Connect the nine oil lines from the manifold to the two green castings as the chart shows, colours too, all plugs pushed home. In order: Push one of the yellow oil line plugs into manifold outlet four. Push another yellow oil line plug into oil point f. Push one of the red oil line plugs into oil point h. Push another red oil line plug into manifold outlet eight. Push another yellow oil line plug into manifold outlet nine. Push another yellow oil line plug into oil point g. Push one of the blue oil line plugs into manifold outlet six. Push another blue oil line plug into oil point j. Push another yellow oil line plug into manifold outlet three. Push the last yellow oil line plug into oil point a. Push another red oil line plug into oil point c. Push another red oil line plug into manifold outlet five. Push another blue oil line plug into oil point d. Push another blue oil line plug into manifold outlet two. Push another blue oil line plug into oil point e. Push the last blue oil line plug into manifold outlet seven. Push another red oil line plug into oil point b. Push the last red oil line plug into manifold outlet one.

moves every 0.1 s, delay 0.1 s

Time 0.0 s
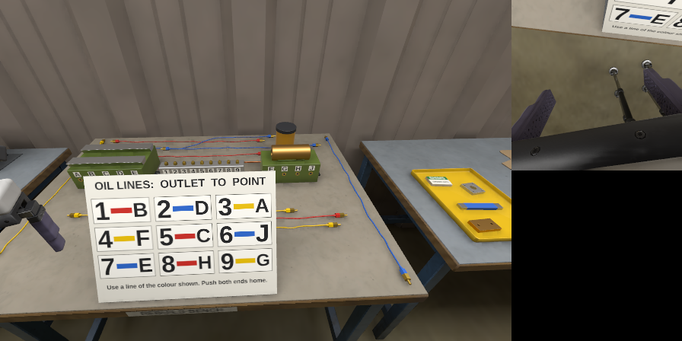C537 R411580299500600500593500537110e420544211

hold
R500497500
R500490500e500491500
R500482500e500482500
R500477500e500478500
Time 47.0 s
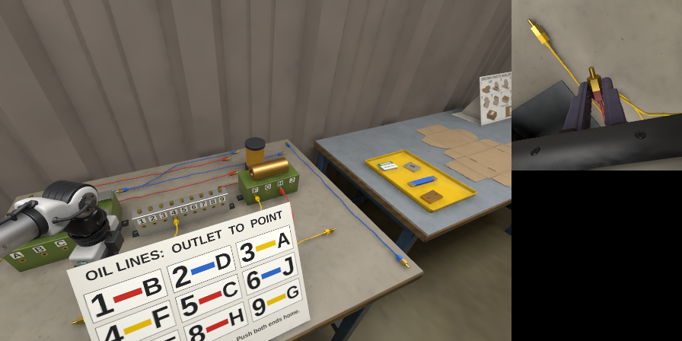C537 R421631327498600500502500600014e411553241

R528493525500519499500
R529495525500519500500
R529497525500519500500
R529498525500519500500e504501532
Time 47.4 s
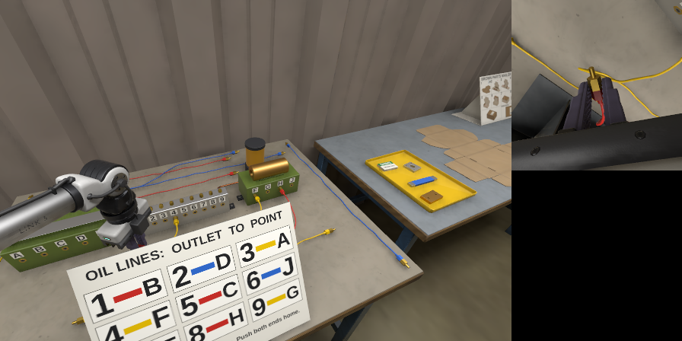C537 R434628338498600501531500595014e412554253

R529500526500519500500e506501534
R529500526500519500500e506504533
R529501525500519499500e507506532
R529501525500519499500
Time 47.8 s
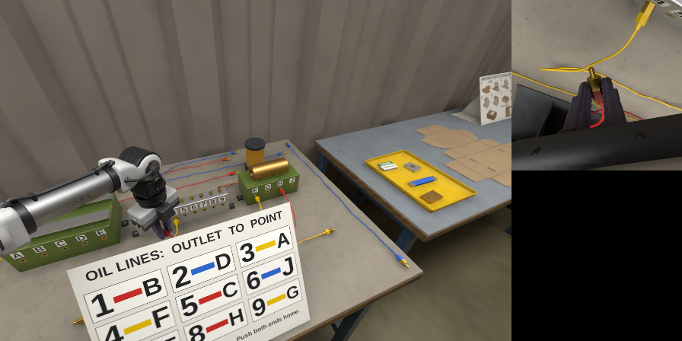C537 R447628349499600501557500582014e414555268

R529501526500519500500
R529502526501519500500
R529503526501519500500e513506532
R529504526500519500500e515505532
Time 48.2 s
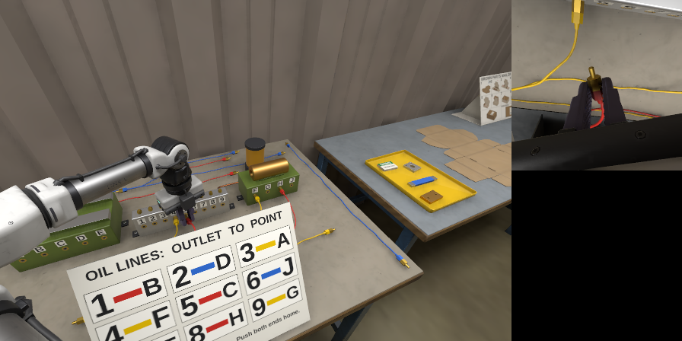C537 R459629360500600501578500563014e419559282

R528506526500519500500e517507533
R526509525500517500500e517511531
R519516522500512500500e514513525
R512524518500506500500e511514519
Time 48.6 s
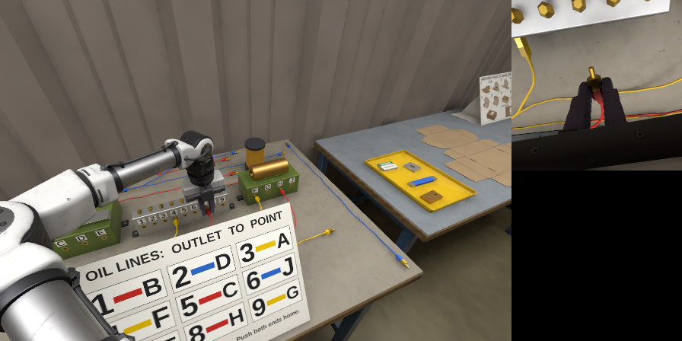C537 R471632371500600500592500540014e426563295

R505529515
R500530513
R498520508
R499508504501500500500
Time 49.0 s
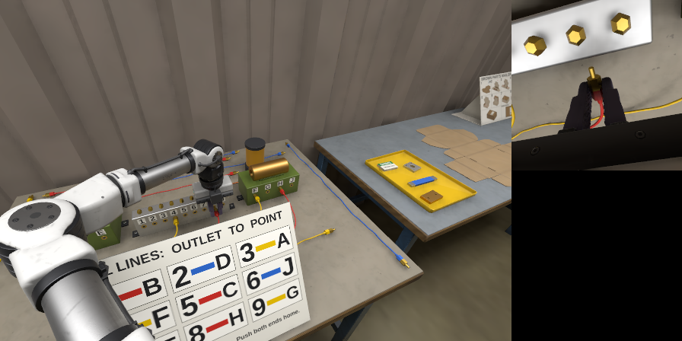C537 R472644378500600500593500537014e429570300

R500501501
hold
hold
R498499502500501500500
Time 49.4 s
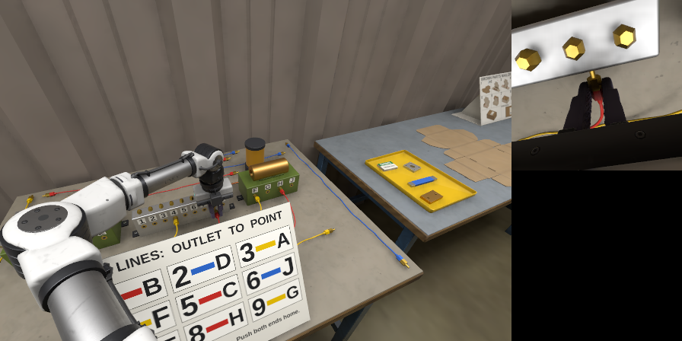C537 R472645378500600501593500537014e429570300

R497498504501502500500
R497499507
R496499508
R497500508
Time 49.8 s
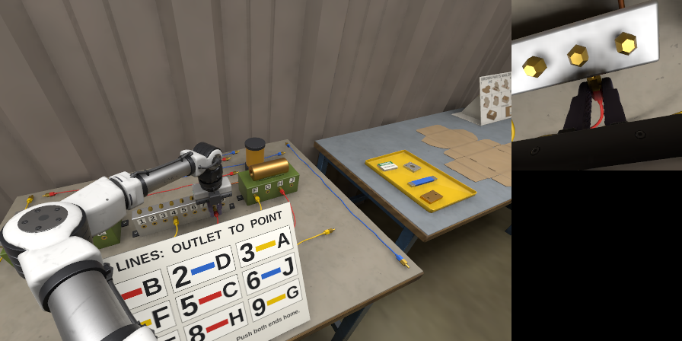C537 R471644380500600502594499535014e429571301

R496500510501500501500
R495500513
R494500515e504497504
hold
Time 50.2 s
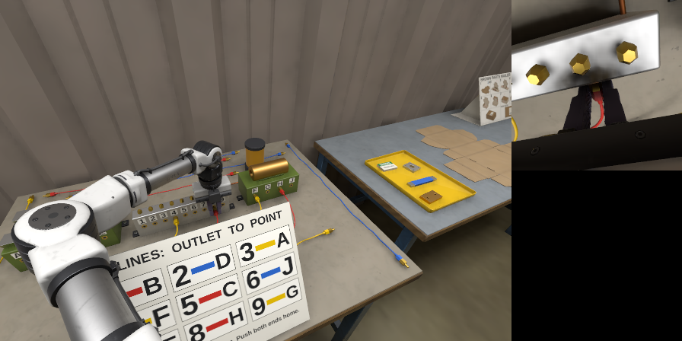C537 R471645382500600499594500535015e431571303

R497499508
R498498504
R499498501
R500498500
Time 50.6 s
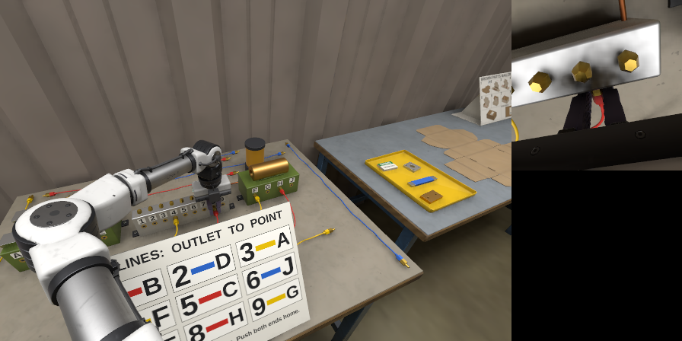C537 R471645382500600500594500535014e430570302

hold
R500499501500500500500
hold
hold
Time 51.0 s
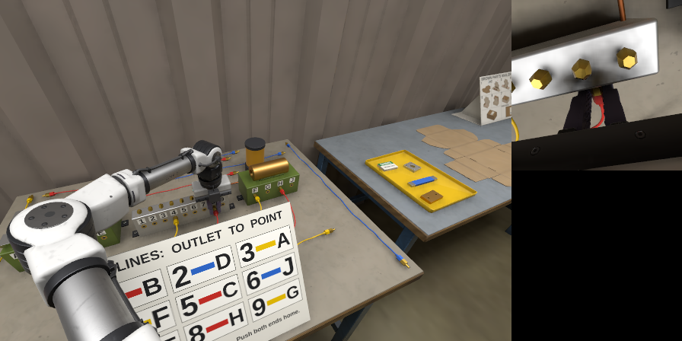C537 R471644382499600501594500535014e430570302

R501500497
R502500493
R503500493
R502500496
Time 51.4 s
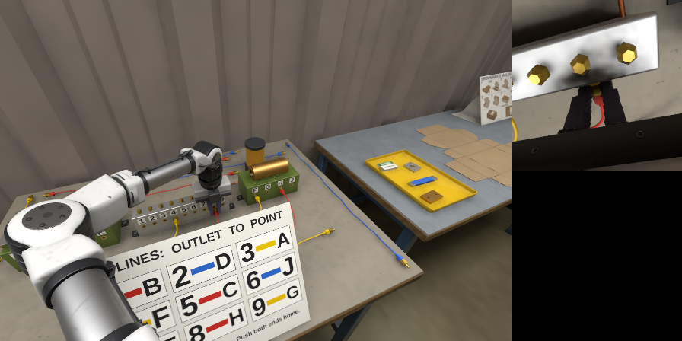C537 R471644380499600502594500535014e429570300

hold
hold
hold
R499501502498499499500
R499503504497499499500
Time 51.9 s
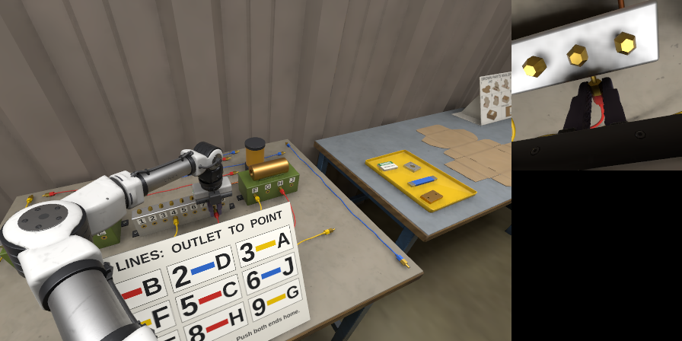C537 R472644379499600501594500535014e429570301

R499503506497499499500
R498501506498499499500
R497500505
R498500504
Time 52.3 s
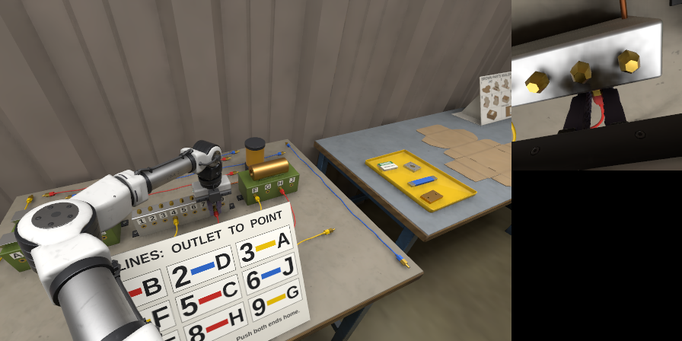C537 R471645382501600497593500537014e431572303

R499500503
hold
hold
R498499504
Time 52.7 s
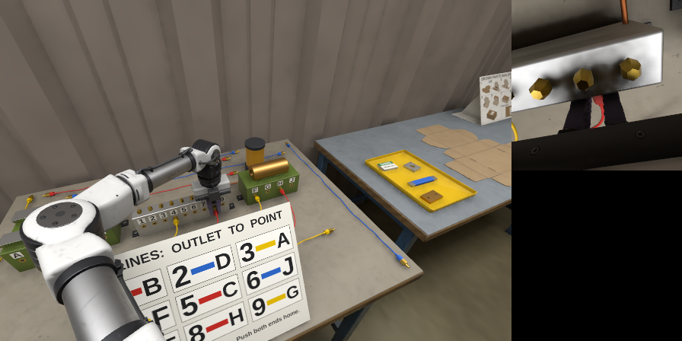C537 R471645382501600497593500537014e432572303

R498499505
R498499505
hold
hold
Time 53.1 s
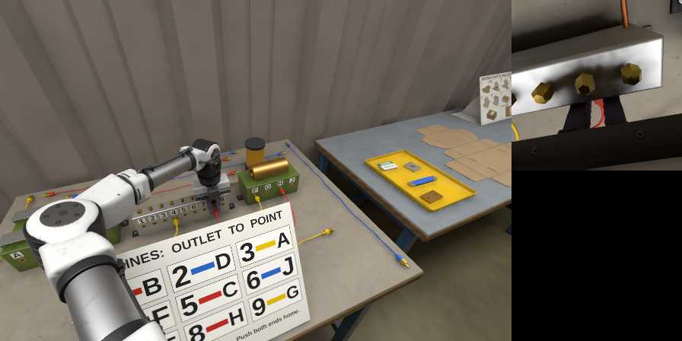C537 R470645383502600496593500537014e432572304

R499500503501500500510
R499500503501500500507
hold
hold
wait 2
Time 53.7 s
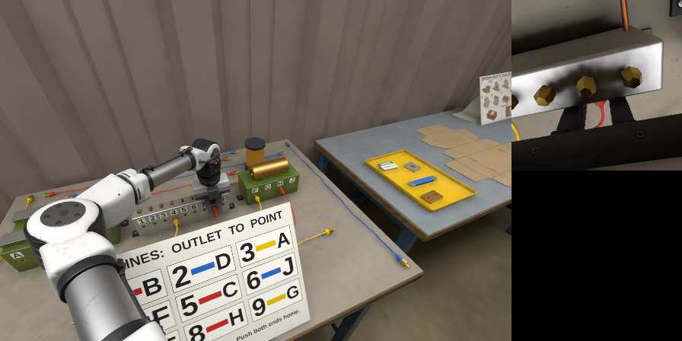C537 R470645384501600497593500537022e432572304

R500500500
R501499498502500501500
R502499496503499501500e496493495
R501499496
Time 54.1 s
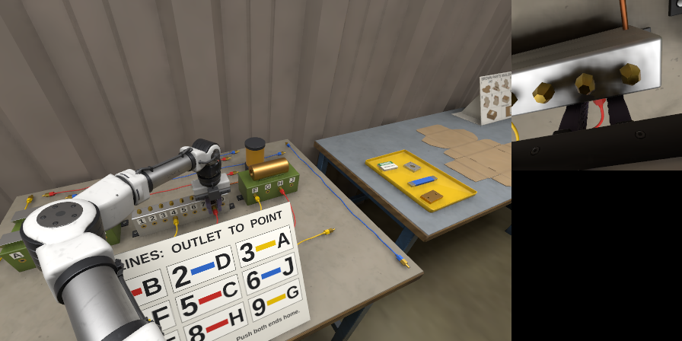C537 R470645383501600500593500537021e431571303

hold
hold
R500500500500500500478
hold
hold
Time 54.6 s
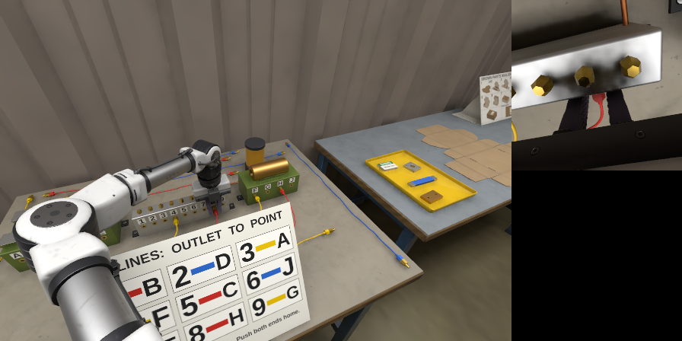C537 R470645383501600500593499538021e431571302

hold
hold
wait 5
R499500503
R498500506499500500500
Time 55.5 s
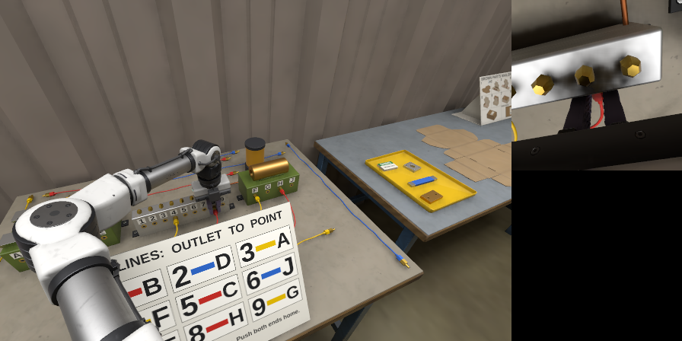C537 R470645383501600500593500538014e431571303

R496500510499499500500
R496501511500499500500
hold
R498501505501500500500
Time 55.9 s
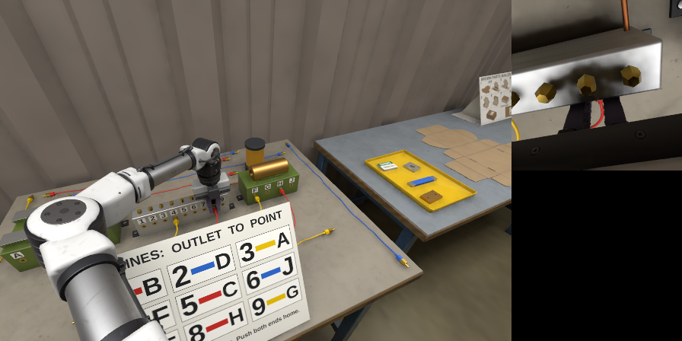C537 R470645384501600497593500538014e433572305

R499501502
R501501498
hold
R501500498
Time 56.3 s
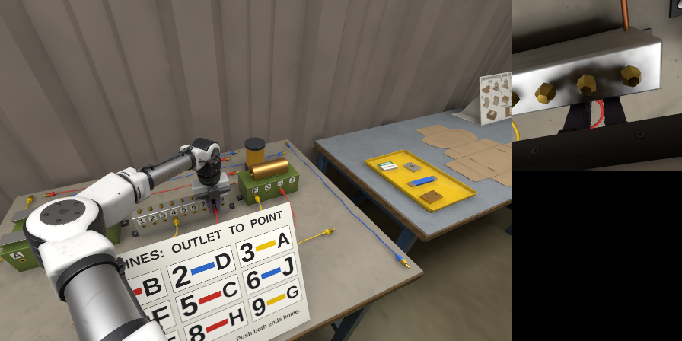C537 R470645384501600498592500538014e432571304

hold
hold
R500500499500500500510
R500500500500500500508
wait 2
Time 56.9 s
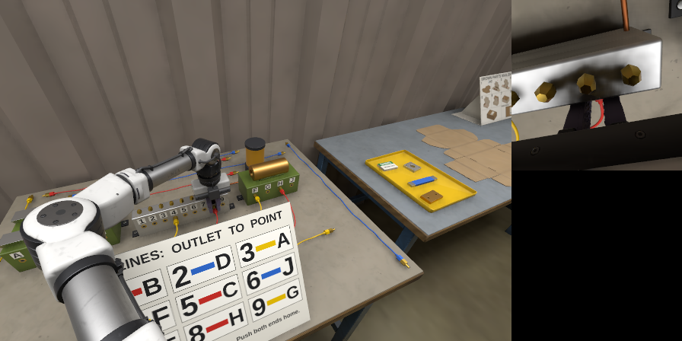C537 R470645384501600498592500538021e432572304

hold
hold
hold
hold
R500487499
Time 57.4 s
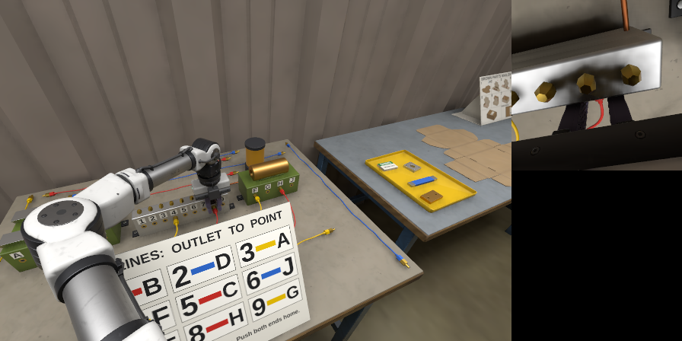C537 R470645384501600498592500538022e432572304

R500475497500499500500e499485497
R497470495500495500500e497480493
R493473492500491500500
R485481483500487500500
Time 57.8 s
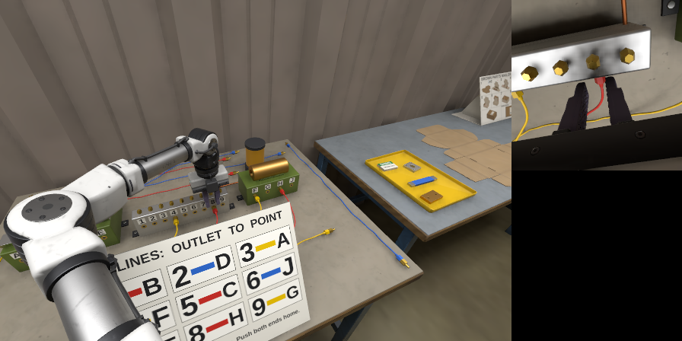C537 R469633382501600498590500545022e430565301

R476489473500484500500
R471494467500482500500e477490465
R470496466500481500500e479488463
R470498465500481500500
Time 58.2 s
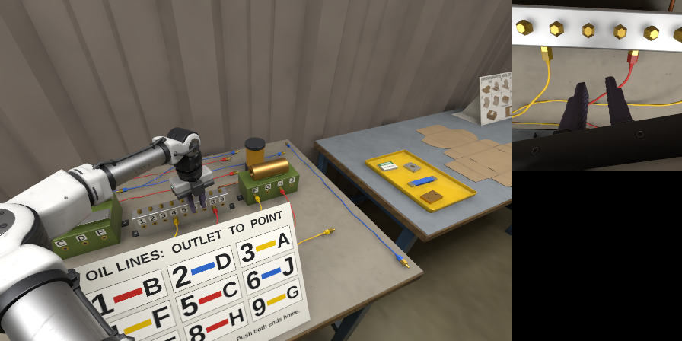C537 R457630369501600499575500566022e421560286

R470499465500481500500
R470499465500481500500
R470499465499481500500e487492460
R470500465499480500500e490490460
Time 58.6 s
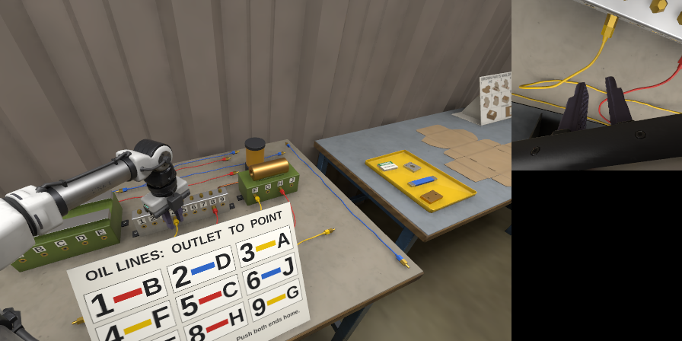C537 R444629353501600500553500585022e414557269

R471500465500480500500e492492460
R471500465500481500500e494493460
R470500464500481500500
R470501464499481500500
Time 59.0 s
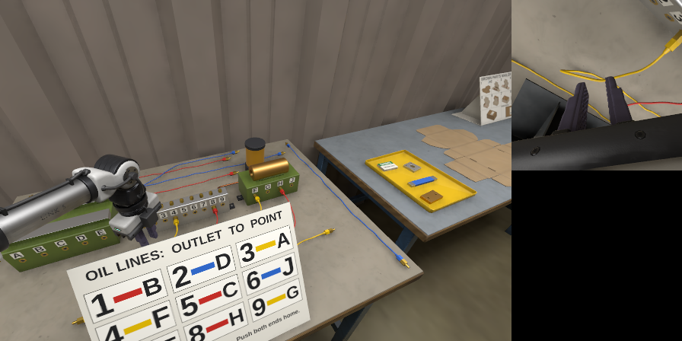C537 R431629338501600500525499597022e411554251

R470502465499481500500
R470503465500481501500e502495463
R470504465500481501500e504493463
R471505465500481500500e504497465
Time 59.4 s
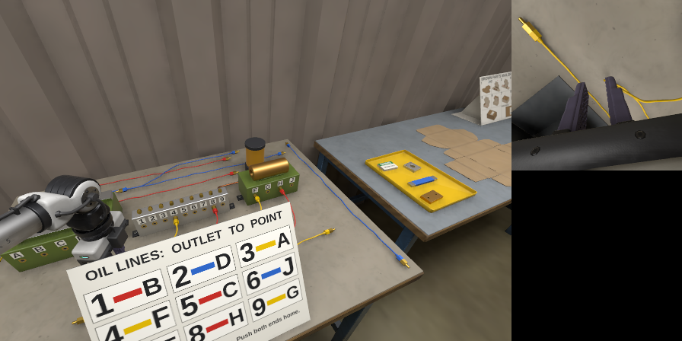C537 R418630322500600500497500600022e412552234

R471508465500481500500e505499467
R472513466499481500500
R474516468499482500500
R480518476500488500500
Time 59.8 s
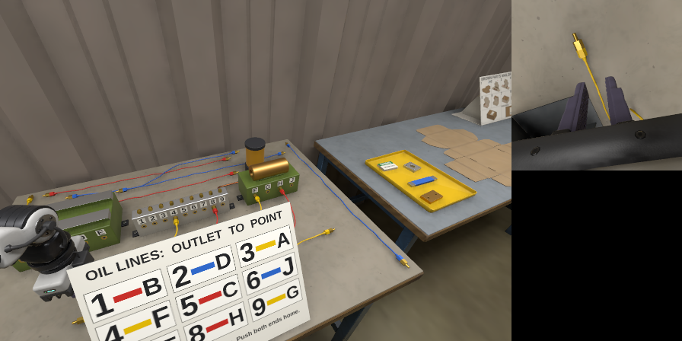C537 R406636308501600500468500595022e413554221

R487517485500494501500
R494511493
R498504498
R500500500500500500500
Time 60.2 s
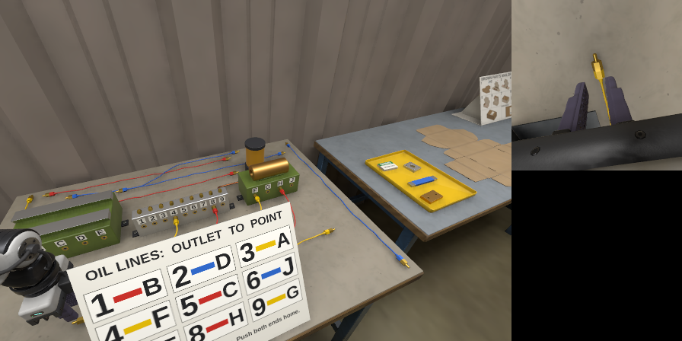C537 R402640304500600500463500593022e414556218

R500500500
R500502500
R500509501
R500517502500500501500e497506506
R499524502e496508507
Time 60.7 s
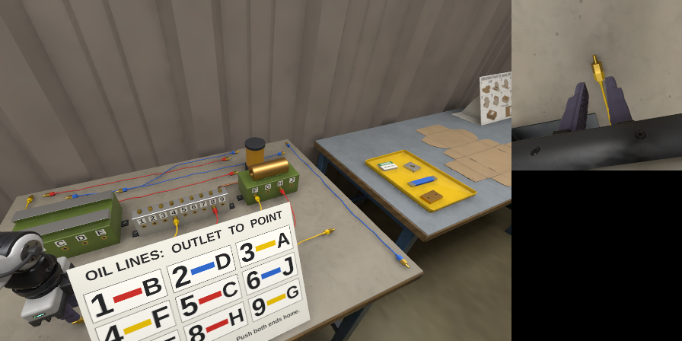C537 R402646304499600500463500593022e413558219

R500527501499500501500
R500523501
R500515500
R500507500
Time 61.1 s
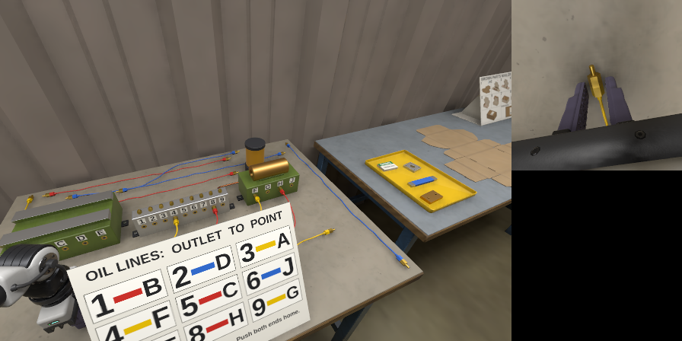C537 R402654304499600499463501593022e411563221

hold
hold
R500500500500500500477
hold
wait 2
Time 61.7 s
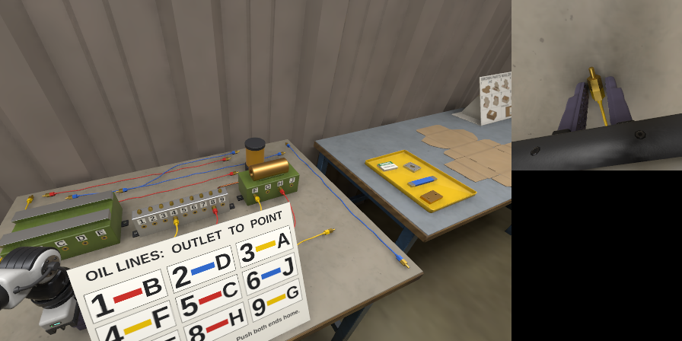C537 R402655304499600499463500593015e411563221

hold
hold
R500487501
R502474502500501500500
R507464505500506500500e505480499
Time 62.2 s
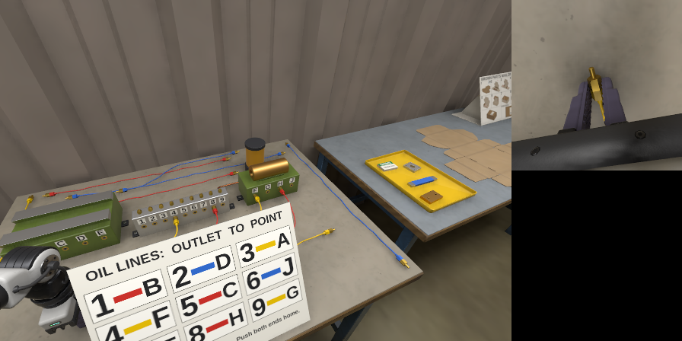C537 R402651305498600499463500593014e412561220

R512461511500512500500e505477503
R519464518500516500500
R526470524500518500500
R530478528500519499500
